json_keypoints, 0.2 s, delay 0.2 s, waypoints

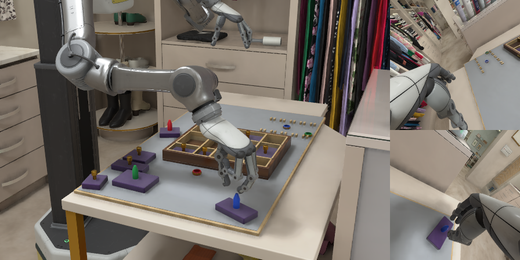R 597 -674 89, 0 0 -100, 90 -43 0, 24, tips 15 30 134, 25 71 136, 6 71 135, -11 43 71. L 476 105 242, 0 0 -100, -100 0 0, 104, tips 9 10 133, 25 -112 135, 6 -113 135, -11 -113 131. Base. Camera 701 -1606 563, -19 92 -35, 98 20 0
{"right": {"points": [597.1, -673.6, 208.7, 576.9, -664.1, 88.8, 616.5, -683.2, 88.6], "thumb": [15.2, 30.4, 134.1], "index": [25.2, 70.5, 135.5], "middle": [6.5, 70.8, 135.5], "ring": [-10.8, 43.5, 71.5]}, "left": {"points": [475.9, 105.0, 361.8, 413.8, 105.2, 242.0, 537.5, 105.2, 241.6], "thumb": [8.8, 9.9, 133.1], "index": [24.9, -112.4, 134.9], "middle": [6.5, -112.6, 135.3], "ring": [-11.3, -113.2, 131.3]}, "base": [0.0, 0.0, 0.000]}

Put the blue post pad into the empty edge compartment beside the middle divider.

{"right": {"points": [597.1, -673.4, 198.7, 576.5, -663.9, 78.7, 616.9, -683.3, 78.7], "thumb": [15.3, 30.3, 134.1], "index": [25.1, 70.3, 135.5], "middle": [6.5, 70.7, 135.5], "ring": [-10.8, 43.5, 71.9]}, "left": {"points": [475.7, 105.4, 362.1, 413.6, 105.5, 242.2, 537.3, 105.5, 242.0]}, "base": [0.0, -0.1, -0.001]}
